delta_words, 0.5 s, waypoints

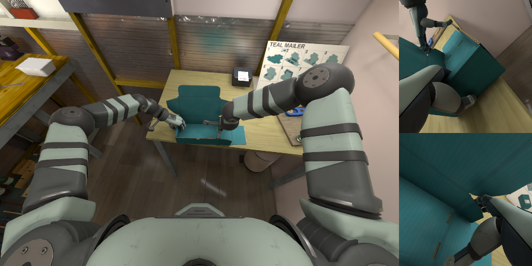R 106 607 405, -12 99 -5, 30 8 95, 81, tips 13 -32 88, 18 110 90, 3 111 91, -11 111 88. L -112 643 418, 6 100 0, -100 6 -1, 5, tips 13 -34 103, 17 -51 104, 4 -52 104, -11 -53 102. Base. Head 0 58. Camera 1523, 0 85 53, 100 0 0

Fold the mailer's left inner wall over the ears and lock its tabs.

R right 1 down 6 tipaway 1 tipright 1t500510507i501499502m500500500r500500500 L right 2 up 2 cw 1 tipright 1 close 5t502484493i501507498m500503499r500502499
